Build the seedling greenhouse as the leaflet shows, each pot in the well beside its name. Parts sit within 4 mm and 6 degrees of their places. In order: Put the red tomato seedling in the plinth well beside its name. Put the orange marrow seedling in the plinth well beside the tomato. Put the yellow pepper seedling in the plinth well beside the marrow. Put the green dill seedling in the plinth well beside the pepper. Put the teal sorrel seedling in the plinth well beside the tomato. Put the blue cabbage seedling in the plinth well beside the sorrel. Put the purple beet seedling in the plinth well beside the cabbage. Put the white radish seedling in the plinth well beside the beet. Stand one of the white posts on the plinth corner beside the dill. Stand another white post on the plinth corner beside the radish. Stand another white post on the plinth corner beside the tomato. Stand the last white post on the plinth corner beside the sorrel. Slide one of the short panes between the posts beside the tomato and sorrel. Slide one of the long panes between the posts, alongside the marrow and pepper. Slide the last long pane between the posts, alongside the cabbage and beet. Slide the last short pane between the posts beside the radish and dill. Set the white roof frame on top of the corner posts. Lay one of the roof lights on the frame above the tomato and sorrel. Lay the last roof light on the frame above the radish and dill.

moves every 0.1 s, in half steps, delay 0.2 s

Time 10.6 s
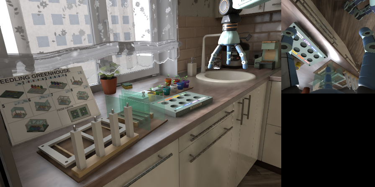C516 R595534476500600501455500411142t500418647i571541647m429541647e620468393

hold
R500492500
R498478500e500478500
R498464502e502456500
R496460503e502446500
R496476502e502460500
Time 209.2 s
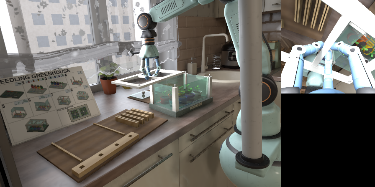C516 R508543485500600500573500568015t500481647i511507646m488507646e579461443

R586500569502506498500
R584500569500506498500
R586502571500506498500
R586506571
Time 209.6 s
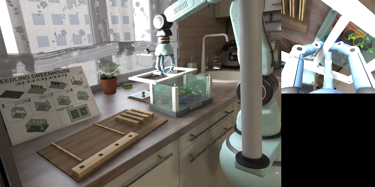C516 R527543501499600500576501564015t500480647i511507646m488507646e587459442

R586508569502504498500
R574510557502504498500
R555510543502504498500
R527506523
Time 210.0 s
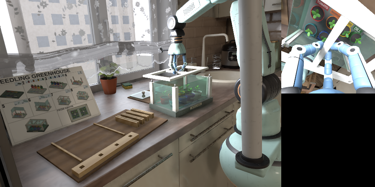C516 R546545515500600500579500562015t500481647i511507646m488507646e589459444

hold
R500500502500500500500
hold
hold
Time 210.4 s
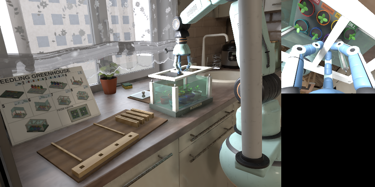C516 R551546520500600500579500561015t500480647i511507646m488507646e590459446

R502512498498500504500
R502522496497500508500
R502518498
hold
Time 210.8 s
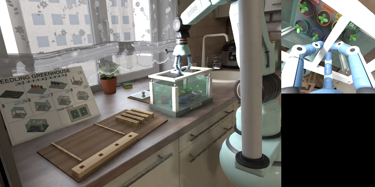C516 R551548519498600499579502561015t500480647i511507646m488507646e589460446

hold
hold
R500504498
R500510498
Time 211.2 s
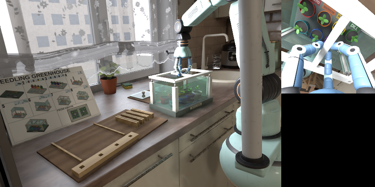C516 R551549519497600499579503561015t500480647i511507646m488507646e590460447

R500512498
R500512500
R500512500
R500512500
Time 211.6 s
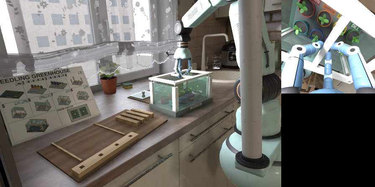C516 R551552519497600499579503561015t500480647i511507646m488507646e589460447

R500514500
R500514500
R500508500
hold
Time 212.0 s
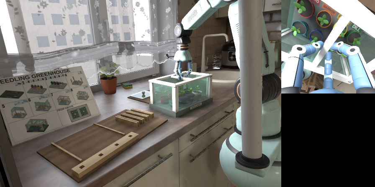C516 R551555519497600499579503561015t500480647i511507646m488507646e589460448

hold
R500502500t500502500i501500501m499500501
Rt500500499i499500500m500500501
Rt500498500i502501500m498501500
Rt500496499i504501499m496501499
Rt500491500i512505500m489505499
Ri513506501m488506500
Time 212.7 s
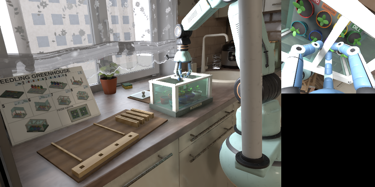C516 R551555519497600499579503561017t500479647i511508646m488508647e589460448

Rt500498500i509504501m492504501
hold
R500488500
R500466500
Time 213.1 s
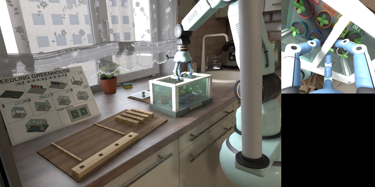C516 R551556519497600499579503561039t500471647i523513647m477513646e589460448

R500454500
R500454500
R500464500
hold
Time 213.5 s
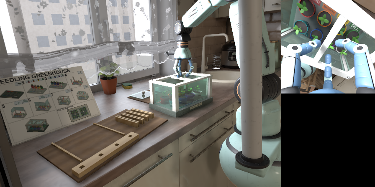C516 R551550519497600499579503561039t500473647i524513647m476514647e590460446

hold
hold
R500500500
B500498500
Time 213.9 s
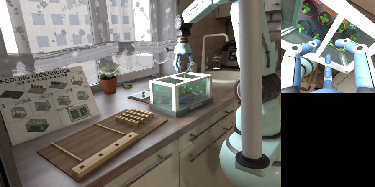C516 R551545519497600499579503561039t500473647i524513647m476514647e590459445

B501491500
B503483499
B505476499
B505472499
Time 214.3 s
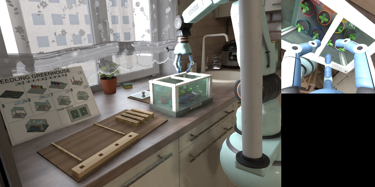C516 R553545520497600499579503561039t500473647i524513647m476514647e591459446

B505471500
B505474499
B504479499
R498500500 B502487500
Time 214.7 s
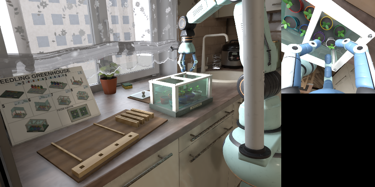C516 R561545531497600499580503561039t500473647i524513647m476514647e598459456

hold
hold
hold
hold
